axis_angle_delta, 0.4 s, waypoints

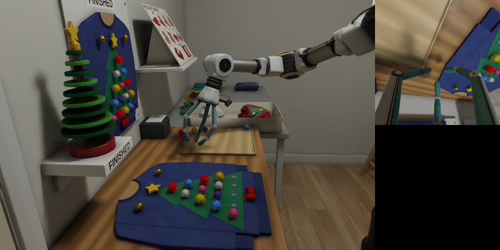R 614 -212 898, 33 25 -91, 5 96 28, 39, tips 0 -26 199, 23 13 200, -22 13 199. Base. Camera 466 717 1281, 17 -93 -32, -98 -16 -6

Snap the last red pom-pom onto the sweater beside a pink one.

position: 6.3 -15.7 0.1; rotation: -0.17 -0.16 -0.97 17.1; gripper: 4.0; thumb: 0.0 0.0 0.0; index: 0.0 0.0 0.0; middle: 0.0 0.0 0.0
base: 0.0 0.0 0.0
